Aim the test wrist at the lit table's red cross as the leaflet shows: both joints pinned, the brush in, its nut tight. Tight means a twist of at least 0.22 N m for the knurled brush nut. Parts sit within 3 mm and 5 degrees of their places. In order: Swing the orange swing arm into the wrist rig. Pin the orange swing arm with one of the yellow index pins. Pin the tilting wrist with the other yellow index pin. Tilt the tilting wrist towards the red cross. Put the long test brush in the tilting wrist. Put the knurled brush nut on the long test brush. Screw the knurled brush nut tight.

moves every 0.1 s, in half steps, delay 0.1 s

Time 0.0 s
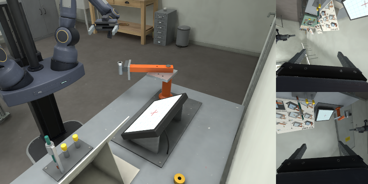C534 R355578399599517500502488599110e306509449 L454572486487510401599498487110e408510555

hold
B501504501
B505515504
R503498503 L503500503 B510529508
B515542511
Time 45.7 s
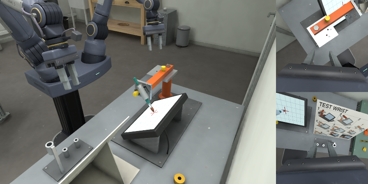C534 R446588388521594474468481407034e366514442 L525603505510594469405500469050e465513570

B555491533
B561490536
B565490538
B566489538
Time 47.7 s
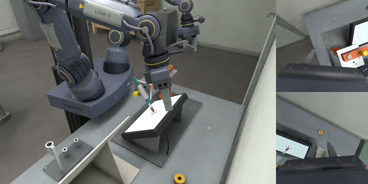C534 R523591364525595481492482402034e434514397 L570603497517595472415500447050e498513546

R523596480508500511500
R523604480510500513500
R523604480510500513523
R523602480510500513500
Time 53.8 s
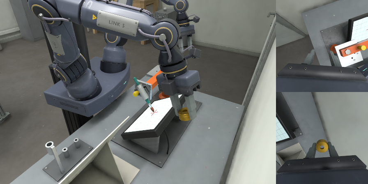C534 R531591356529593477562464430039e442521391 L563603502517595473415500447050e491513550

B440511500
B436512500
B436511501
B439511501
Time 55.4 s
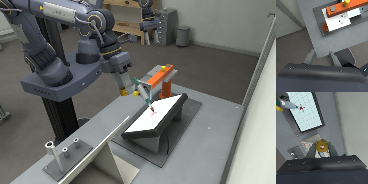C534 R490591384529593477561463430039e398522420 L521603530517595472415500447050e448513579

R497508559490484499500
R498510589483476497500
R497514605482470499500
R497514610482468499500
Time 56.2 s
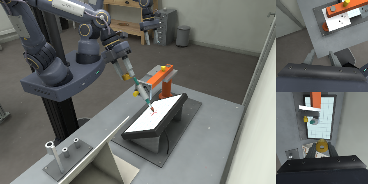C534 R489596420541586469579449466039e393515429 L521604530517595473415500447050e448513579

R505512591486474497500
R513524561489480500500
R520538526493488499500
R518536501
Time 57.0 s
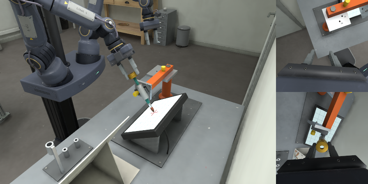C534 R494605436548582468587451507039e403516431 L521603530517595472415500447050e448513579

R497498500489480508500
hold
hold
R504508499
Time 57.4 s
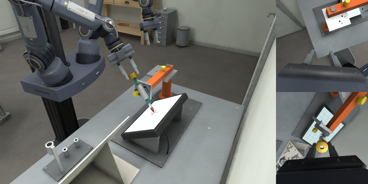C534 R494605435548582468587458525039e403517430 L521603530517595472415500447050e448513579

R510516496
R511518494
R509516494
R509518492
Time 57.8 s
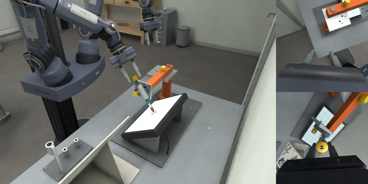C534 R496608435548582468588458524039e406518430 L521604530517595472415500447050e448513579

R510520490
R511520492e521514487
R510516493
R506512494
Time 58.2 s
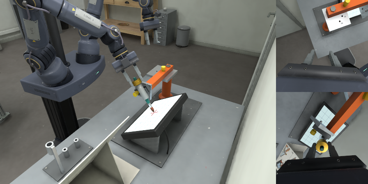C534 R499613433548582468588458524039e410520428 L521604530517595472415500447050e448513579

R504508496503506497500
R501504499521536484500
R500500500541570470500
R497500500554590463500
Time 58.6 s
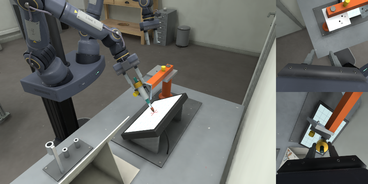C534 R500614432548582468587451505039e412521428 L521603530517595472415500447050e448513579

R497500500557592463500
R497500500555592465500
R497500500555594465500
R497500500557596463500
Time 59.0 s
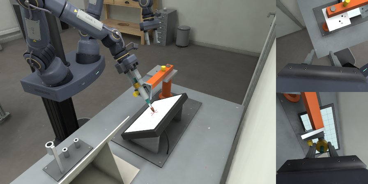C534 R500614432548581468551444435039e412520429 L521604530517595472415500447050e448513579

R497500500557596463500
R497500500555594462500
R499500501554592463500
R499500501557594463500e503500503
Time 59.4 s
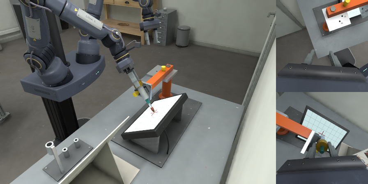C534 R500614432549581468481474405038e412519431 L521604530517595472415500447050e448513579

R499500501557594463500
R499500501557594463500
R499500501555594465500
R499500501557596463500
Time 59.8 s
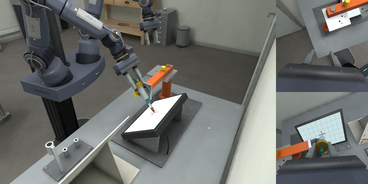C534 R500614432549581468425520437038e412519433 L521603530517595472415500447050e448513579

R500500500555594465500
R499498501554592463500
R499500501552590465515
R499500501534558477510
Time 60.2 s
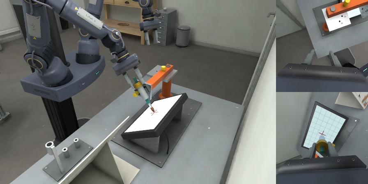C534 R500615432549581468416554509038e412518435 L521604530517595472415500447050e448513579

hold
hold
hold
hold
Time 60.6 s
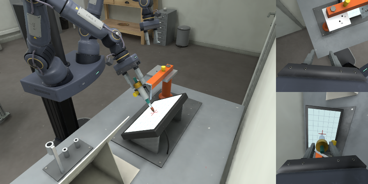C534 R500615432548582468423557529049e413517436 L521604530517595472415500447050e448513579

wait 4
R496498499
hold
hold
hold
R500498500477464514500
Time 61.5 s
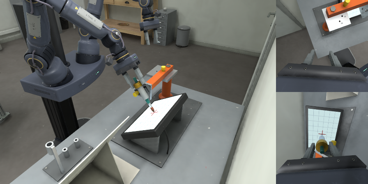C534 R500615432548582468423557529049e412517436 L521603530517595472415500447050e448513579

R500498500456426530500e501508484
R497498500448410535500
R496500499448410535500
R497498500446410537500
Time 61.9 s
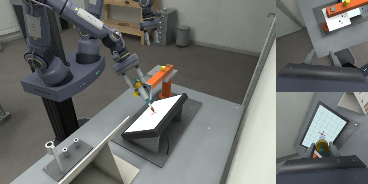C534 R500615432548582468412544481049e412518434 L521604530517595472415500447050e448513579

R499498501443406537500
R499498501445408535500
R497500500446408537500
R497500500448410535500
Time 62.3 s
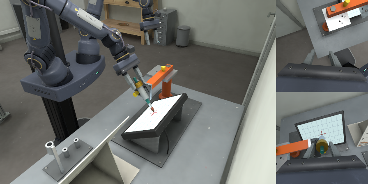C534 R500614432549581468441503419049e412519433 L521603530517595472415500447050e448513579

R499498499446408537500
R499498499445408535500
R499498501443406537500
R497500500443406537500
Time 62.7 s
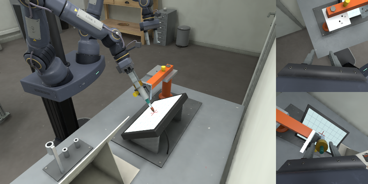C534 R500614432548581468505461408049e412519431 L521603530517595472415500447050e448513579

R497498500446410537500
R497500500446408537500e501506487
R499498501446410534500
R499500499445408535500
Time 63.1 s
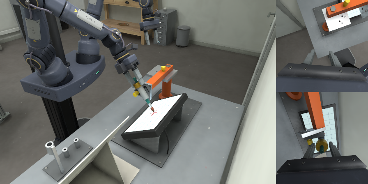C534 R500614432548582468568442454049e412520429 L521603530517595472415500447050e448513579

R499498501445408535500
R497498500443406537500
R497498500445408535500
R499498499446410537500
